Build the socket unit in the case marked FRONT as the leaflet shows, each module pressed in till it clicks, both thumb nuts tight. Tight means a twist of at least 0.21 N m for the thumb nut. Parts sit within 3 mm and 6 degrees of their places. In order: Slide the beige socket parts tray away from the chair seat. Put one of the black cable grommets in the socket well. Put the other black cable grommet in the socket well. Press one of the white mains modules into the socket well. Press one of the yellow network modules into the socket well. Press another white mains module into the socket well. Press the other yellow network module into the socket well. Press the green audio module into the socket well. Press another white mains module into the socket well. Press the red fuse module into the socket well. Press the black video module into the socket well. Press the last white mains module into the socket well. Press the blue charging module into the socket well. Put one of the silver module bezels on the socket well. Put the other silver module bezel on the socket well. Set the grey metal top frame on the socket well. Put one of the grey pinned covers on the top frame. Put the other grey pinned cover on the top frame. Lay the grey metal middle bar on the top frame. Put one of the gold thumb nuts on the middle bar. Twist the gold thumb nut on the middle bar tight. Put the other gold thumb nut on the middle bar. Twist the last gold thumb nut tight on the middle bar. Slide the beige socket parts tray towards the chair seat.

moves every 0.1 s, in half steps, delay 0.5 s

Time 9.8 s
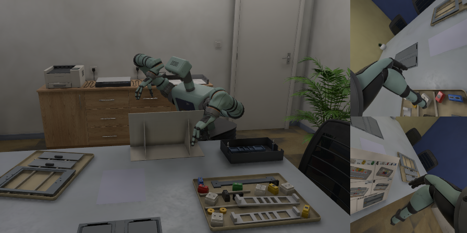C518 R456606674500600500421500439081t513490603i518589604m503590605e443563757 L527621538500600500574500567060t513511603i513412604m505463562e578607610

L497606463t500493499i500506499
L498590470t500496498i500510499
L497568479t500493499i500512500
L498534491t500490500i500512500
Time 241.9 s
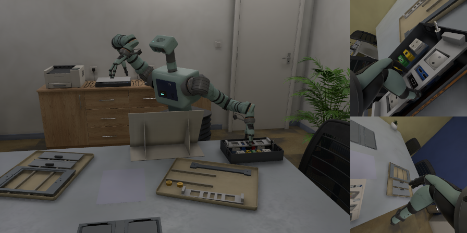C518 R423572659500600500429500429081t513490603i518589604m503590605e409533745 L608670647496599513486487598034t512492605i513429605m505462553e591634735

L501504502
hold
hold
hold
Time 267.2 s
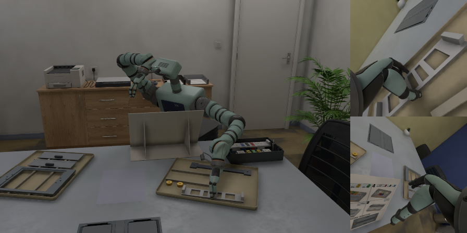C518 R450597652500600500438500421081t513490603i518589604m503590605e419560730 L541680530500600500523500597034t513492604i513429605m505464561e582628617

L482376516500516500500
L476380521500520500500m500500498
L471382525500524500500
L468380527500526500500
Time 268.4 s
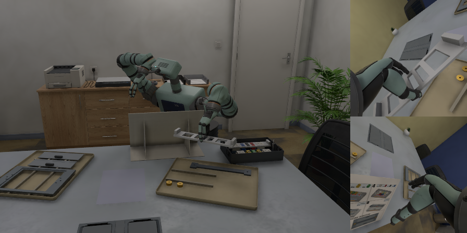C518 R450597652500600500438500421081t513490603i518589604m503590605e419560730 L529613538500600501552500585034t513493605i512430605m505463553e570608614

hold
L500496506
hold
B500497506
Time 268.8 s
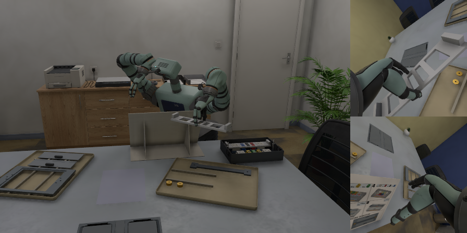C518 R449597652500600500438500421081t513490603i518589604m503590605e419560730 L526600541500600500560500580034t513493605i512430605m505462553e559598614

B500491516
B500484527
B500478538
B500472548
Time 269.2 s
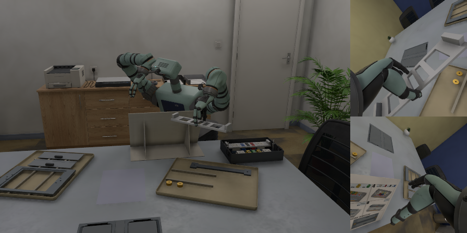C518 R450597652500600500438500421081t513490603i518589604m503590605e419560730 L526600540500600500560499580034t513493605i512430605m505462553e559598614

B500467556
B500463563
B501460570
B502458574
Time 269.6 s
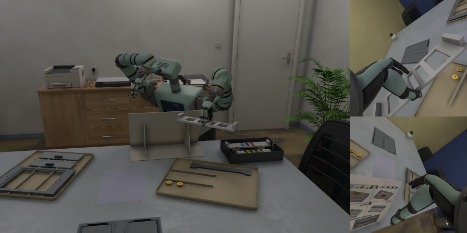C518 R452597650500600500443500418081t513490603i518589604m503590605e416560728 L535600544500600501555499583034t513493605i512430605m505462553e562598618

B502456577
B501455577
B501455576
B502457574
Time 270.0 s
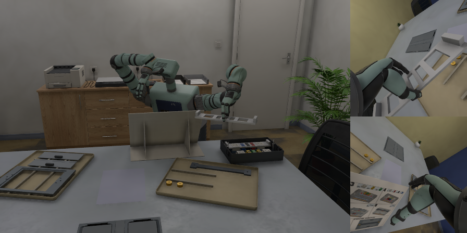C518 R458597648500600500459500409081t513490603i518589604m503590605e410560719 L559600558500600501540499592034t513493605i512430605m505462553e572598635

B502460570
B501463564
B500467556
B500472548
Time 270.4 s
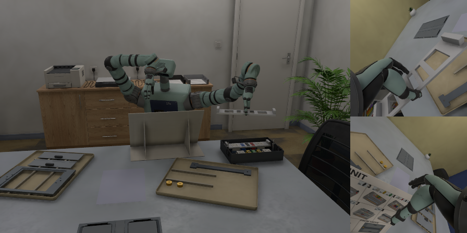C518 R467597646500600500481500402081t513490603i518589604m503590605e404560704 L586600582500600501517499599034t513493605i512430605m505462553e581598660

B500478539
B500485528
B500491516
hold
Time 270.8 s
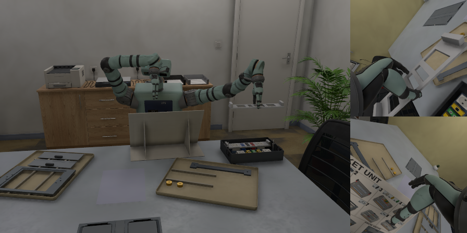C518 R475597646500600500502500400081t513490603i518589604m503590605e402560689 L604600608500600501496499600034t513493605i512430605m505462553e583598683

hold
hold
Lt500480498
hold
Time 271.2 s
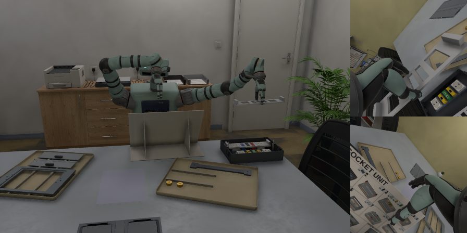C518 R479597647500600500512500401081t513490603i518589604m503590605e402560681 L612600623500600500486500599034t513493605i512430605m505462553e583598698

hold
hold
hold
L495526504
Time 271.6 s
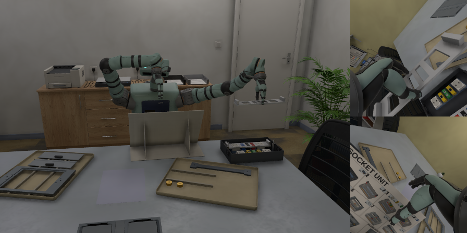C518 R480597647500600500513500401081t513490603i518589604m503590605e402560680 L612600623500600501485499599034t513493605i512430605m505462553e583598699

L495560504
L498588504
L495604504
L493614504
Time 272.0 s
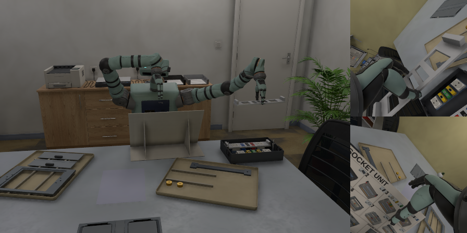C518 R479597647500600500513500401081t513490603i518589604m503590605e401560680 L612600623500600501485499599034t512493605i512430605m505462553e583598698

L493614504
L495612504498502501500
L497614503
L497616503
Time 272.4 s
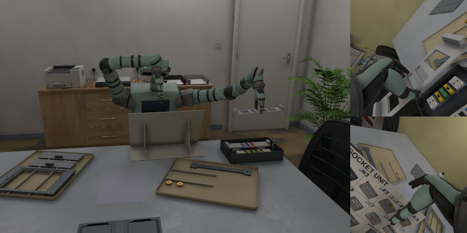C518 R479597647500600500513500401081t513490603i518589604m503590605e402560680 L612615623500600501485500599034t512493605i512430605m505462553e589607704

L495612504
L495592504e504530507
L497570503
L497536503
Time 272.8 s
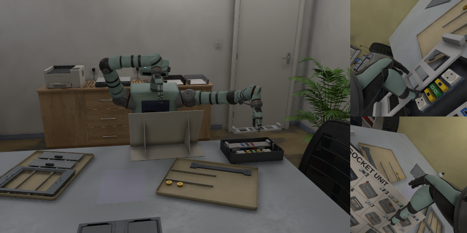C518 R479597647500600500513500401081t513490603i518589604m503590605e401560680 L611641623500600500486500599034t512493605i512430605m505462553e596618714

hold
hold
hold
hold
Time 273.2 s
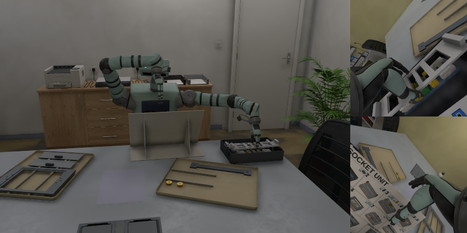C518 R479597647500600500513500401081t513490603i518589604m503590605e401560680 L611664623500600500486500599034t512493605i512430605m505462553e598625719

L498496501
L498496501496500501500
L500496503488500502500
L501498504484500503500
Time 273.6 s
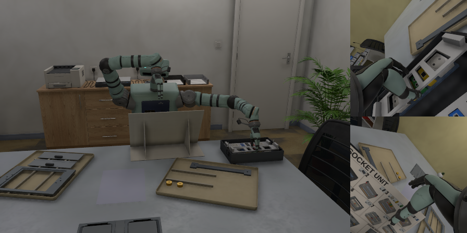C518 R479597647500600500513500401081t513490603i518589604m503590605e401561680 L611667623500600500486500599034t512493605i512430605m505462553e598627719

L500502506484500500500
L497506505489500499500
L498506504
L498502501
L497500500
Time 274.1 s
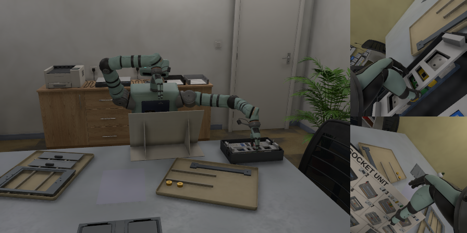C518 R479597647500600500513500401081t513490603i518589604m503590605e402561680 L611668623499600496486504599034t512493605i512430605m505462553e598627721

L499500498503500500500
L499500498508500501500
L499502498513500500500
L499506498515500503500
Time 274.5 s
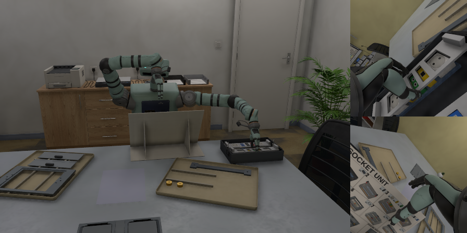C518 R479597647500600500513500401081t513490603i518589604m503590605e401561680 L611669623499599488486512598034t512493605i512430605m505462553e599627725

L498506501513500502500
L498504501t502480497
L497502503502500499500
hold
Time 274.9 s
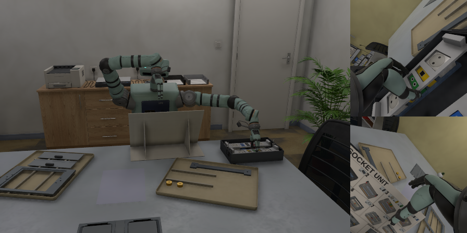C518 R479597647500600500513500401081t513490603i518589604m503590605e402561680 L611670623498600491486509599034t512493605i512430605m505462553e599628723

L498500501
hold
hold
Lt501490500i501510500
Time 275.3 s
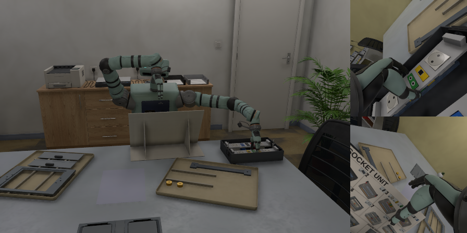C518 R479597647500600500513500401081t513490603i518589604m503590605e402561680 L611672622497600500486500599034t512493605i512430605m505462553e598630719

L498498501t500500501i500500501
Lt500501500i500499500
Lt500501500i500498500
Lt500501499i500498499
Lt500502500i500497500
Lt500505500i500495500m500501503
L497490503i501496500m500501506
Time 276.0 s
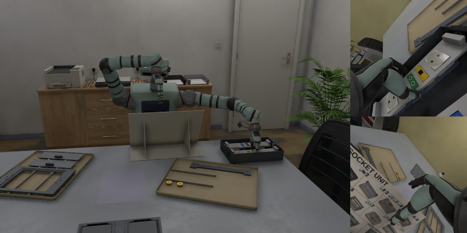C518 R479597647500600500513500401081t513490603i518589604m503590605e402561680 L611672622497600500486500599036t512494605i512429606m505462553e597630718

L497464503t501502500m500502506
L497432505m500500505
L490404513500498500500m500500504
L481386524500494500500m500499503
L465388543500488500500
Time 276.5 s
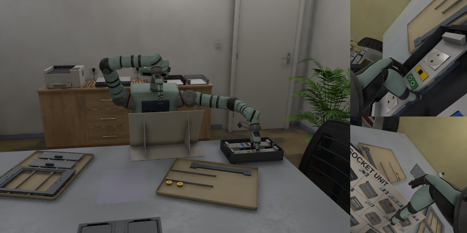C518 R479597647500600500513500401081t513490603i518589604m503590605e401561680 L611673622497600500486500599041t512497604i512425605m505463553e597630718

L454400560502480499500
L448406571502476499500
L445408574500478500500
L443410572501478502500
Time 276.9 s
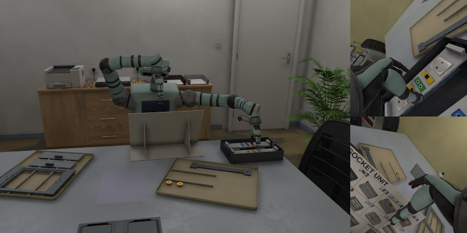C518 R479597647500600500513500401081t513490603i518589604m503590605e401561680 L610660623497600500486500599044t513499604i513423605m505464560e598624719

L443410572503476500500
L445410574503476500500
L445410574503478500500
L443408575503478500500
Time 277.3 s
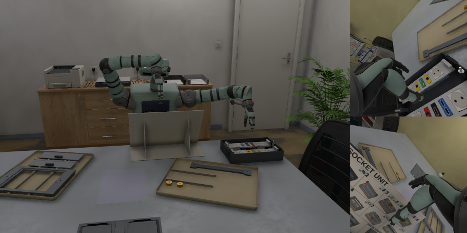C518 R479597647500600500513500401081t513490603i518589604m503590605e402561680 L602638635499600499472500596044t513499604i513423605m505463562e598609731

L445412574503476500500
L453426562503480500500
L465444545502486499500
L481468524
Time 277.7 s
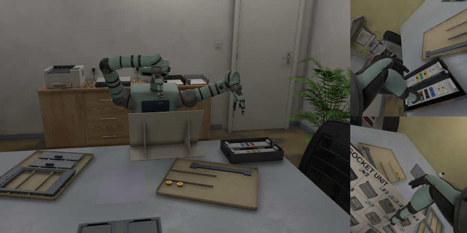C518 R479597647500600500513500401081t513490603i518589604m503590605e402561680 L590619651500600499456501590044t513499604i513423605m505463562e596598741

L492486509
hold
hold
hold
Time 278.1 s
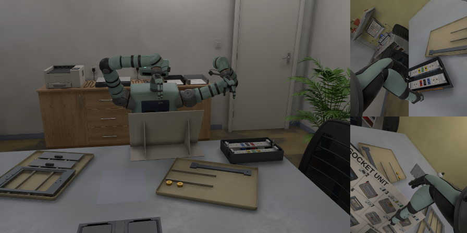C518 R479597647500600500513500401081t513490603i518589604m503590605e402561680 L579601666500600500441500581044t513499604i513423605m505463562e596599738

hold
hold
L496496501
hold
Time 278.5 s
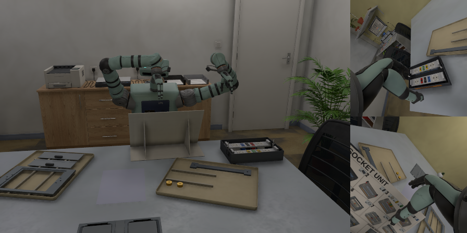C518 R479597647500600500513500401081t513490603i518589604m503590605e402561680 L576597669500600500439500579044t513499604i513423605m505463562e596599735

hold
hold
R497490505e502494499 L497490505e498490504
R497474508e501478507 L497474508497498500500e499470514
R495454510497500500500e502458514 L495454510e496452517
